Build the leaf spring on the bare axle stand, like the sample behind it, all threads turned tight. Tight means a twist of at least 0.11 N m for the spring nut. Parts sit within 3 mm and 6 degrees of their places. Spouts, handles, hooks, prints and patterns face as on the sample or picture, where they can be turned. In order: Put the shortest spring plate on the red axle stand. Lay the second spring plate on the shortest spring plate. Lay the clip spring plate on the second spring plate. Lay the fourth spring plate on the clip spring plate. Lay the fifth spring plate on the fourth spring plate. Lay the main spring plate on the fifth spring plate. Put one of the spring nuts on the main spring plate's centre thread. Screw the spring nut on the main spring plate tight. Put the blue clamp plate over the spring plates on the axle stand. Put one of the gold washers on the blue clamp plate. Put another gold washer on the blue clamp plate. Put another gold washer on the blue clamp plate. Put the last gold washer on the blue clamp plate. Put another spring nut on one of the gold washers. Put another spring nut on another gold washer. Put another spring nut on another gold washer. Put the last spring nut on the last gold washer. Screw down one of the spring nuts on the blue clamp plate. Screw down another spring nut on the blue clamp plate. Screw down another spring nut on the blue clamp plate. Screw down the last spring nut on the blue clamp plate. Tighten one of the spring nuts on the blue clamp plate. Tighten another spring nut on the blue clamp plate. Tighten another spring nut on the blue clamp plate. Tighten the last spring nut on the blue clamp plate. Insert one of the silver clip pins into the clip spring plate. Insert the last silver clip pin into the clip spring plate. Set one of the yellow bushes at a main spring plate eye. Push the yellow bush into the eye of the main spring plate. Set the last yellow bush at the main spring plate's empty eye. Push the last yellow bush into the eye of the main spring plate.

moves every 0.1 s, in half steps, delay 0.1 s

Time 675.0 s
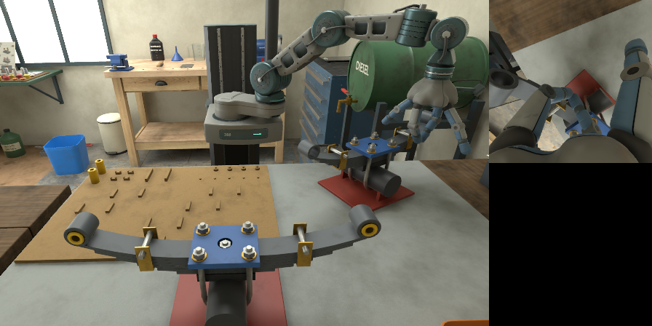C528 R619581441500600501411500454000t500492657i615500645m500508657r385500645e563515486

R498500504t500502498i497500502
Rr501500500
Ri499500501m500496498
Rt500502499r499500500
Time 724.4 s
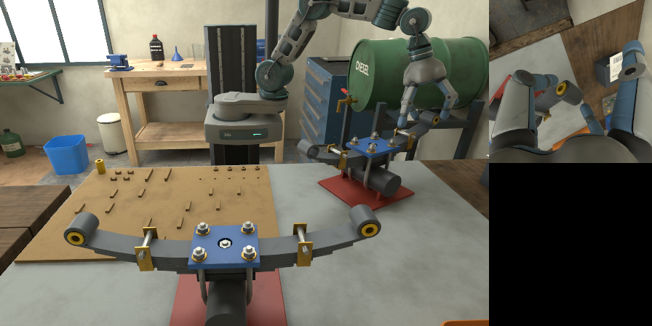C528 R634572462527594477540468414065t500457657i616500644m500541657r384500645e556498515

Ri505500496r495500496
R500492500504500502500t500501500
R499476498510500505500r498500498
R501466497514498507500
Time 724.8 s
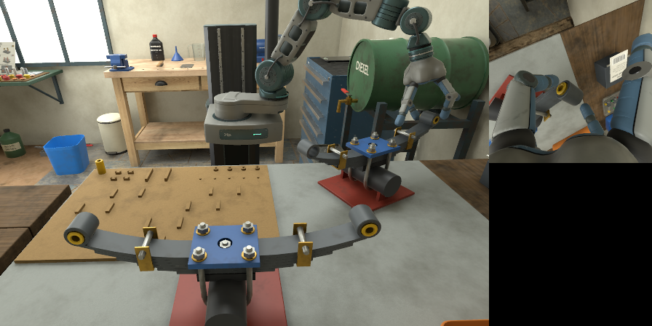C528 R634571462526594478540469414063t500459658i624500638m500541657r377500639e556499514

R501466497514496507500
R499474498510498505500
hold
R500498500503500501500
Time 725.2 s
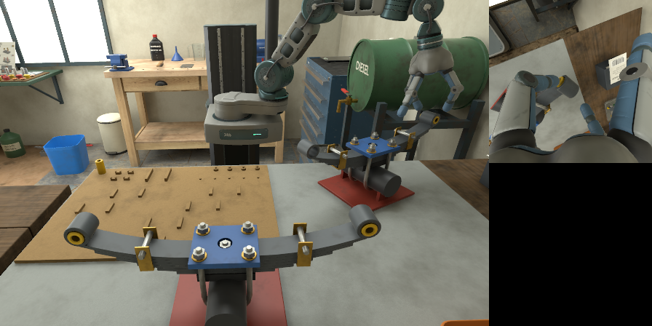C528 R634565462522597487543479412062t500459658i624500638m500541657r376500638e558501509

R500500500
hold
hold
hold
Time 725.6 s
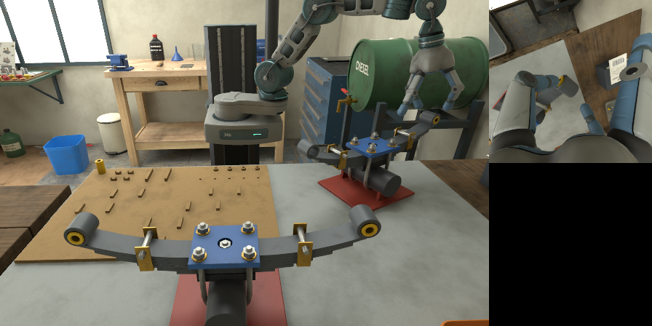C528 R634564462522597488543480412062t500459658i624500638m500541657r376500638e558501508

hold
R500496500
R500492500
hold
hold
